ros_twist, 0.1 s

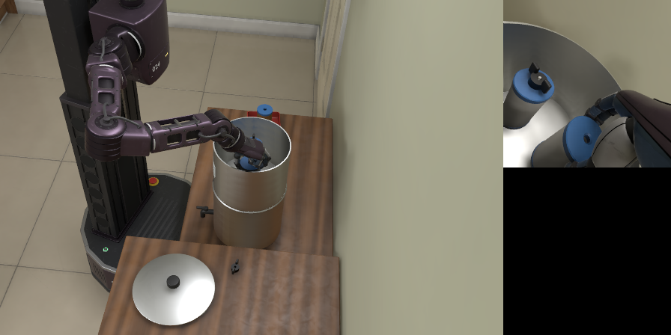R 480 -185 207, 0 0 -100, 81 59 0, 46, tips 12 9 104, 20 68 105, 5 68 105, -8 36 47, -18 35 43. Base. Camera 841 -1196 1368, -22 64 -74, 93 38 4

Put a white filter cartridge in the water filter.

twist: {linear: {x: 0.002, y: 0.000, z: -0.069}, angular: {x: 0.00, y: 0.00, z: 0.00}}
gripper: {position: 0.031}
thumb: {thumb_x: 0.000, thumb_y: 0.000, thumb_z: 0.000}
index: {index_x: 0.000, index_y: 0.000, index_z: 0.000}
middle: {middle_x: 0.000, middle_y: 0.000, middle_z: 0.000}
ring: {ring_x: 0.000, ring_y: 0.000, ring_z: 0.000}
little: {little_x: 0.000, little_y: 0.000, little_z: 0.000}
cmd_vel: {linear: {x: 0.000, y: 0.000}, angular: {z: 0.00}}
